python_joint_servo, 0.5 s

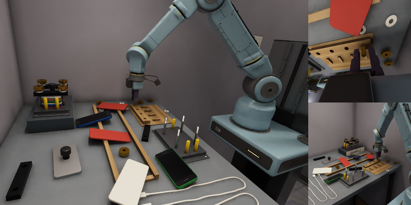R joints 26 38 -3 103 -9 45 -42, 515 -240 50, 0 0 -100, -1 -100 0, 20. Torso joints 516. Camera 769 461 318, -42 -84 -34, -91 41 11
arm.servo_j([0.446, 0.672, -0.054, 1.796, -0.155, 0.788, -0.727])
arm.gripper.move(0.020)
torso.move(0.516)

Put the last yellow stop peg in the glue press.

arm.servo_j([0.454, 0.675, -0.053, 1.790, -0.156, 0.791, -0.735])
arm.gripper.move(0.000)
